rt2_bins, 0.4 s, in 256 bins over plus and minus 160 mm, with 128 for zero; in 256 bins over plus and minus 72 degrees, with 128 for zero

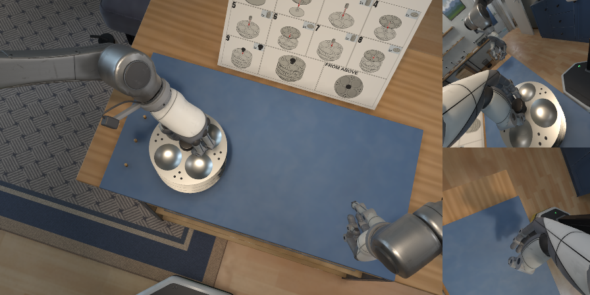R 520 -279 133, 64 37 -67, -58 -34 -74, 16, tips 16 34 134, 25 67 135, 7 67 135, -11 43 71. L 550 103 166, 0 1 -100, 16 99 1, 33, tips 15 -26 134, 26 -75 135, 6 -75 135, -11 -44 71. Base. Camera 314 -44 1039, 27 8 -96, 30 -95 0

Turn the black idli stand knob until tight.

0 128 128 128 128 128 128 214 128 128 128 128 128 128 128 128 128 128 128 128 128 128 128 128 128 168 175 128 128 128 128 128 128 128 128 128 128 128 128 128 128 128
